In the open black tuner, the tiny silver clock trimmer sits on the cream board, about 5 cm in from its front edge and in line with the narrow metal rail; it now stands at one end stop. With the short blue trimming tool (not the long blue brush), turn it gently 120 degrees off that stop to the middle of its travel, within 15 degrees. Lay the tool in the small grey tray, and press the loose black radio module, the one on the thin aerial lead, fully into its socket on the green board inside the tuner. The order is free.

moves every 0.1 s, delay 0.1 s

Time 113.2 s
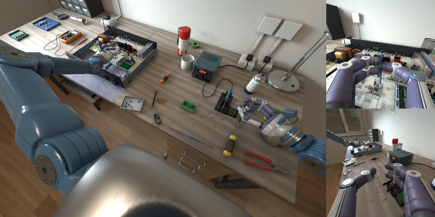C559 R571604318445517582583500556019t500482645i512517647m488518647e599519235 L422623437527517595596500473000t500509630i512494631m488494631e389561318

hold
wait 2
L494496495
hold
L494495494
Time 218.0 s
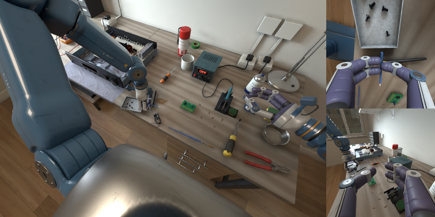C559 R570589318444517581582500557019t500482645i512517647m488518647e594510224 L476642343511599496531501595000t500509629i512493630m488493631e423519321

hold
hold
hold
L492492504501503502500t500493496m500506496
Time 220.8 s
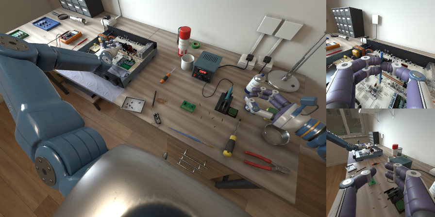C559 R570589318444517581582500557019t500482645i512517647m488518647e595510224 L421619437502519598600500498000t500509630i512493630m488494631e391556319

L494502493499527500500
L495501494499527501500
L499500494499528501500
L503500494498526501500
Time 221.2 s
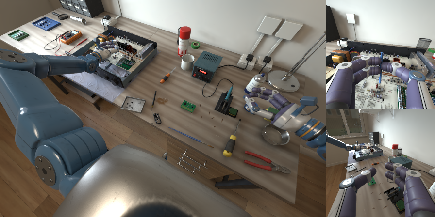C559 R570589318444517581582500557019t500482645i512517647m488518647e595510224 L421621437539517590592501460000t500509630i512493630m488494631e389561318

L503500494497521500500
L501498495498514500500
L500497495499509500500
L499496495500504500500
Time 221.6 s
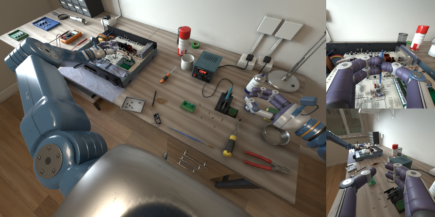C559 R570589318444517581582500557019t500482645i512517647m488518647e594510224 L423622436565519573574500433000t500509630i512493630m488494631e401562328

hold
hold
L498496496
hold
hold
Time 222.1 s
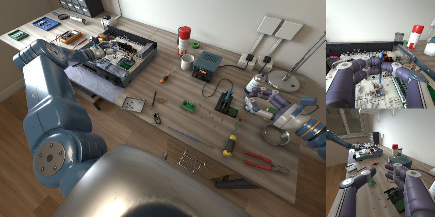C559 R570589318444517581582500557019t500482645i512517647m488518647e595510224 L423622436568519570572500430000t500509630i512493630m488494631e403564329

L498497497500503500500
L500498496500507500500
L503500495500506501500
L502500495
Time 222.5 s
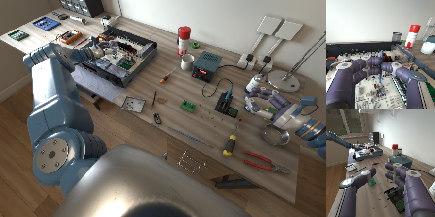C559 R570589318444517581582500557019t500482645i512517647m488518647e595510224 L423623436573519566567499426000t500509630i512493630m488494631e406568331

L499498495501500500500
L499497495
hold
L500497495
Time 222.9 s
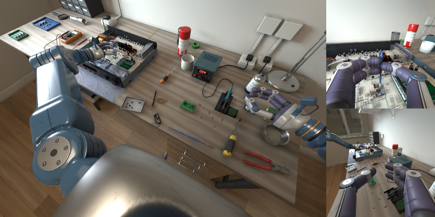C559 R570589318444517581582500557019t500482645i512517647m488518647e595510224 L423624436574519565566500425000t500509630i512493630m488494631e407570332

L500497495
hold
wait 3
Li500507495
hold
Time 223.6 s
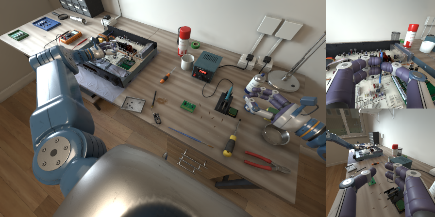C559 R570589318444517581582500557019t500482645i512517647m488518647e595510224 L423624436573519565566500425000t500509630i512493630m488494631e407570332

L500496495
hold
L500496495
hold
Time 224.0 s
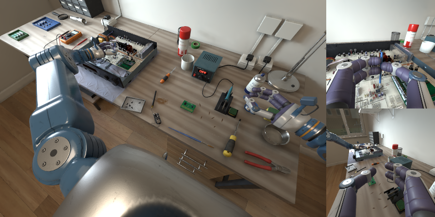C559 R570589318444517581582500557019t500482645i512517647m488518647e595510224 L424624436573519565566500425000t500509630i512493630m488494631e407570332

hold
hold
hold
L500497495
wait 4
L499497495
hold
hold
L500497496
hold
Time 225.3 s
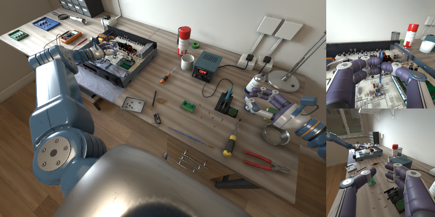C559 R570589318444517581582500557019t500482645i512517647m488518647e595510224 L423624436573519565566500425000t500509630i512493630m488494631e407570332

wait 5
L500497495
hold
L499497495
hold
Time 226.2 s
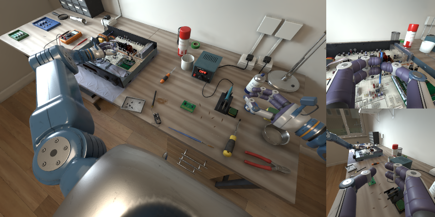C559 R570589318444517581582500557019t500482645i512517647m488518647e595510224 L424624436573519565566500425000t500509630i512493630m488494631e407570332

hold
L500497495
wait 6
L500498495
hold
hold
hold
hold
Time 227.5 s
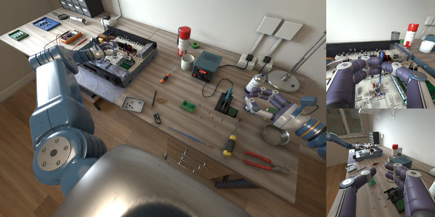C559 R570589318444517581582500557019t500482645i512517647m488518647e594510224 L424624436573519565566500425000t500509630i512493630m488493631e407570332

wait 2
Lt500488492i500511492m500512492
Lt500480485i500517487m500518487
Lt500478482i500520485m500520484
L499498496499499500500t500477482m500521484
L498498496499494500500i500521484
L497497496500490500500
L496497496500488501500
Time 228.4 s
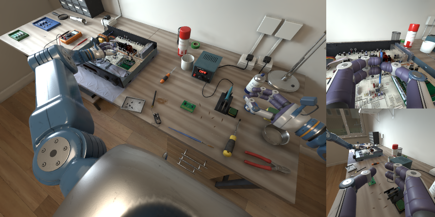C559 R570589318444517581582500557019t500482645i512517647m488518647e594510224 L423624436572519567569500427000t500508630i512493630m488493631e406568332

L496497496500488501500
L496497496500487500500
L496497496500488500500
L496497496499493500500
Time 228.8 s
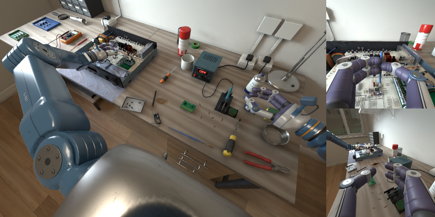C559 R570589318444517581582500557019t500482645i512517647m488518647e594510224 L423624436557519580581500442000t500509630i512493631m488493631e396561325

hold
hold
hold
L497497495
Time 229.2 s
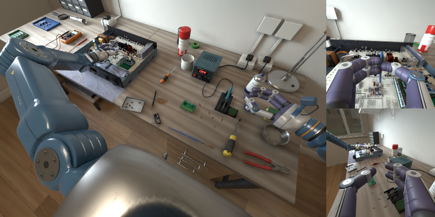C559 R570589318444517581582500557019t500482645i512517647m488518647e594510224 L423624436554519582584499445000t500509630i512493631m488494631e395560324

hold
hold
L496497496500495500500
L496497496500491500500
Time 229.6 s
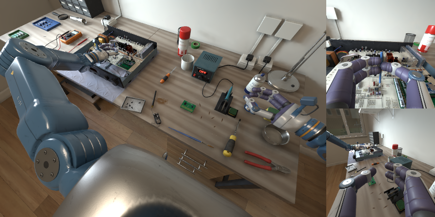C559 R570589318444517581582500557019t500482645i512517647m488518647e594510224 L423624436553519582584500446000t500509630i512493631m488494631e395560324

L495497495500489501500
L495497495500489501500
L494497495500489500500
L494497495500490500500
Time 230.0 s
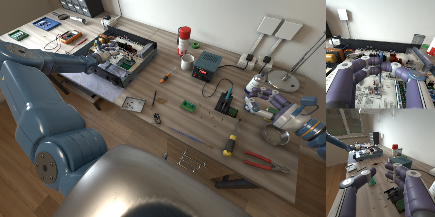C559 R570589318444517581582500557019t500482645i512517647m488518647e594510224 L422624437539519590592500460000t500508630i512493631m488493631e390560320

L494497495499493500500
hold
L494497495500499500500
hold
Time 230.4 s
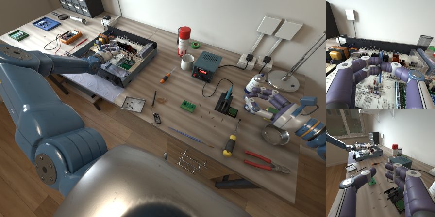C559 R570589318444517581582500557019t500482645i512517647m488518647e594510224 L422624437534519592594500466000t500508630i512493631m488493631e390561319

hold
L495496495500502500500t500479482i500520484
L495495495500505500500t500482486i500518487m500518486
L495494495t500485489i500515489m500516488
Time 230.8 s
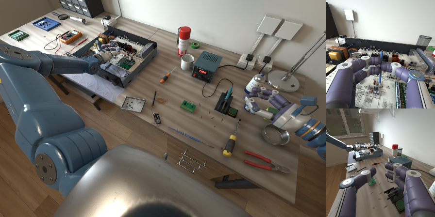C559 R570589318444517581582500557019t500482645i512517647m488518647e594510224 L422624437536519591593500463000t500509630i512493631m488493631e390561319

L495493495t500487492i500513491m500514490
L495490494t500489493i500512492m500512491
L495488494t500490493i500511492
L494486494t500491494i500510493m500511492
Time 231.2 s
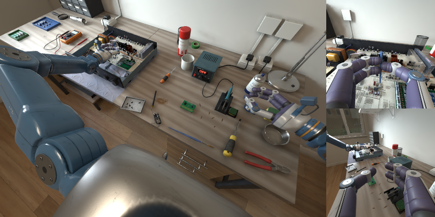C559 R570589318444517581582500557019t500482645i512517647m488518647e594510224 L422623436538519590592500461000t500509630i512493631m488494631e389561318

L495485494500500499500t500491495
L496487495499497495500m500510492
L499488497497494488500t500492495i500509493
L502488499495489480500m500510493
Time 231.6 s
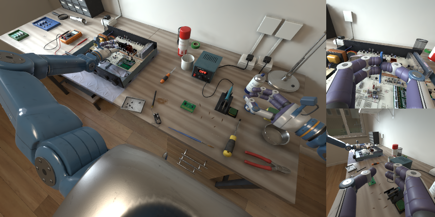C559 R570589318444517581582500557019t500482645i512517647m488518647e595510224 L423620437537518591593494463000t500509630i512493631m488494631e387562316

L505488501494486473500i500509494
L506490502494484470500t500492496
L506492503494484470500
L505494503494484469500m500509493
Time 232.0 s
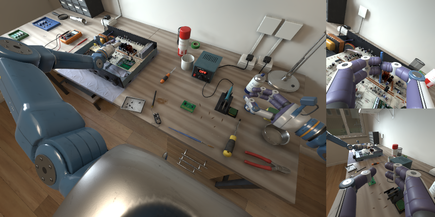C559 R570589318444517581582500557019t500482645i512517647m488518647e594510224 L427617440523513596586451486000t500509630i512493631m488494631e394555322

L505496503493483469500
L505497502493483469500
L504497502494484470500
L504498503494484469500
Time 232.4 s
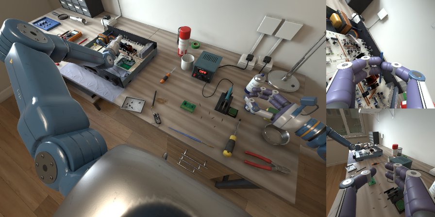C559 R570589318444517581583500557019t500482645i512517647m488518647e594510224 L430617443507516599556418509000t500509630i512493631m488494631e405549328

L504499503494484469500
L503499502494487474500
L501499501495490480500
L499499499497492486500
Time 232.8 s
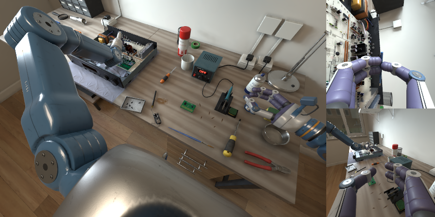C559 R570589318444517581582500557019t500482645i512517647m488518647e594510224 L432618445497523597521405523000t500509630i512493631m488494631e412546331

L498499498498495491500
hold
L497497498499499499500
hold
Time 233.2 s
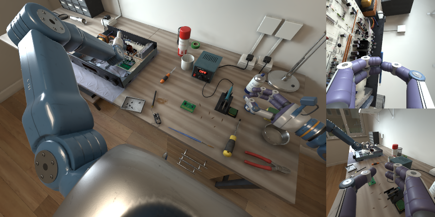C559 R570589318444517581582500557019t500482645i512517647m488518647e594510224 L433618445494526596508404526000t500509630i512493631m488494631e415544332

hold
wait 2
L496498498
L495498498
hold
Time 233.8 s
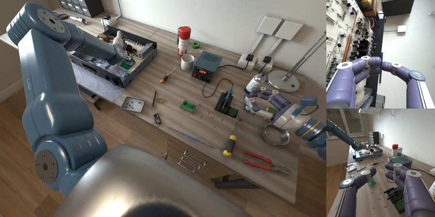C559 R570589318444517581582500557019t500482645i512517647m488518647e595510224 L433618445494526596508404526000t500509630i512493631m488494631e415544332

hold
hold
L497493496497500506500
L497489493493500513500t500493496i500508494
L499484487489500521500
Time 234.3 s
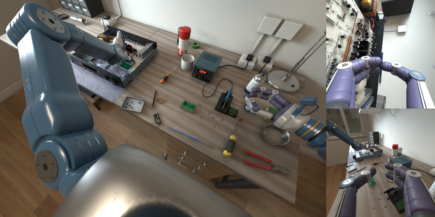C559 R570589318444517581582500557019t500482645i512517647m488518647e595510224 L433618445493527596511405528000t500509630i512493631m488494631e415543331

L501483481486501528500t500494497i500508495
L504483475483502532500
L506487469481504531500
L508491462479507529500
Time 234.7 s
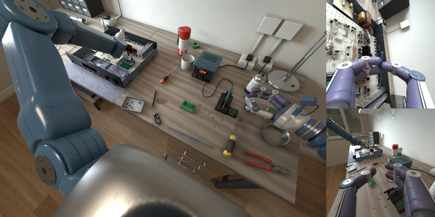C559 R570589318444517581582500557019t500482645i512517647m488518647e595510224 L435612438482540590544422544000t500509630i512493630m488494631e413536328

L510495456477510525500
L512499447476511519500
L515502440476510512500
L515504435477507505500
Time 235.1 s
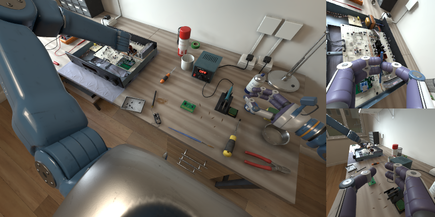C559 R570589318444517581582500557019t500482645i512517647m488518647e594510224 L440611421476559577573458554000t500509630i512493630m488494631e410528321

L513505435478502499500
L510510436482494492500
L508516438485487487500
L506524437488480484500
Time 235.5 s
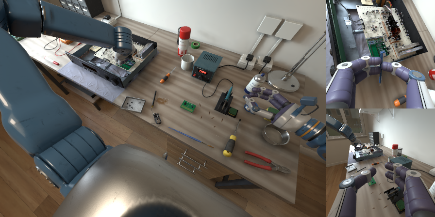C559 R570589318444517581582500557019t500482645i512517647m488518647e594510224 L449614392481581556573474563000t500509630i512493630m488494631e402525313

L503529439490476484500
L499534442489475486500
L496536445488477487500
L493534455489482491500
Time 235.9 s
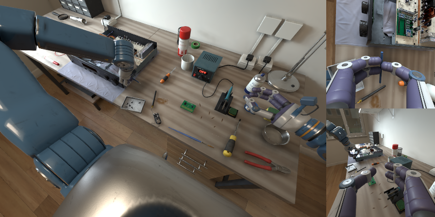C559 R570589318444517581582500557019t500482645i512517647m488518647e595510224 L453625371484590540547471583000t500509630i512493630m488494631e397531313

L491530465491487494500
L491522476493492497500
L491514483495495498500
L491506489
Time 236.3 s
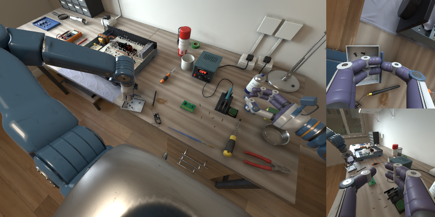C559 R570589318444517581582500557019t500482645i512517647m488518647e595510224 L454638356487596526527478594000t500509630i512493630m488494631e393541315

hold
hold
hold
hold
L491502496
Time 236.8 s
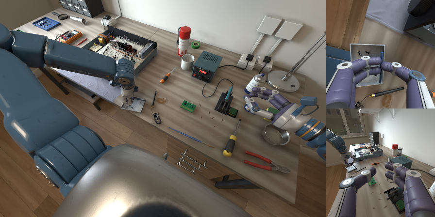C559 R570589318444517581582500557019t500482645i512517647m488518647e595510224 L453640355487596524525480595000t500509630i512493630m488494631e392542316

L491506495
L492508495
L492508496
L492508496
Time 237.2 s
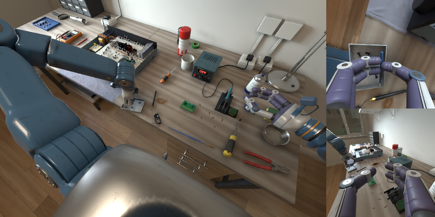C559 R570589318444517581582500557019t500482645i512517647m488518647e595510224 L453644354487596524525480595000t500509630i512493630m488494631e394541317

L492506496
L493503497500500499500
L493501496
L492500496
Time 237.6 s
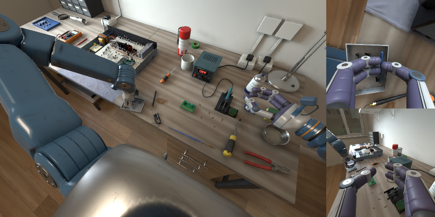C559 R570589318444517581582500557019t500482645i512517647m488518647e594510224 L453647354488596524525480595000t500509630i512493630m488494631e396541319

hold
hold
hold
hold
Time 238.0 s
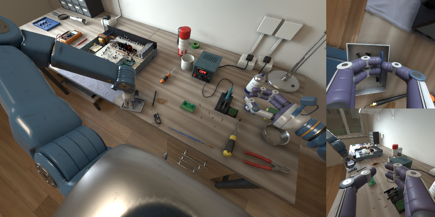C559 R570589318444517581582500557019t500482645i512517647m488518647e595510224 L453647354488596524525480595000t500509630i512493630m488494631e396542319

hold
hold
hold
Lt500497498i500504497m500505496
Lt500499500i500501500m500501500
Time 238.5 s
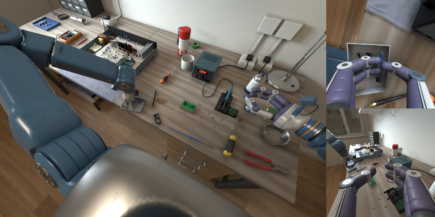C559 R570589318444517581582500557019t500482645i512517647m488518647e595510224 L453647354488596524525480595000t500509630i512493630m488494631e396542319

Lt500502500i500498500m500498500
Lt500504500i500495500m500495500
Lt500507500i500493500m500492500
Lt500506499
